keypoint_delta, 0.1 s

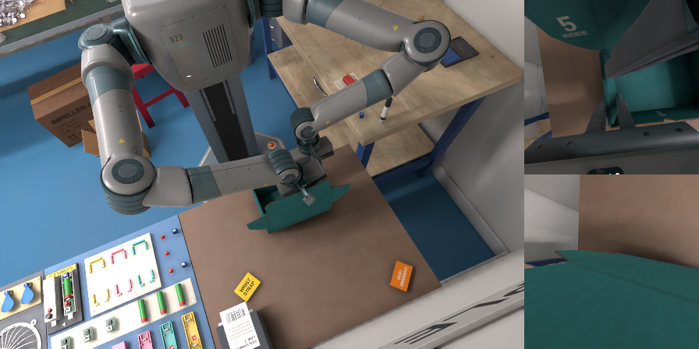R 69 905 408, 41 90 15, -85 43 -31, 0. L 64 964 465, 13 96 -23, -93 4 -35, 20. Base. Camera 999, -11 88 46, 99 12 0

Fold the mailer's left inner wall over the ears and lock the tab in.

R506501501502500500502500500 L497500499513500505500499500 B500500500
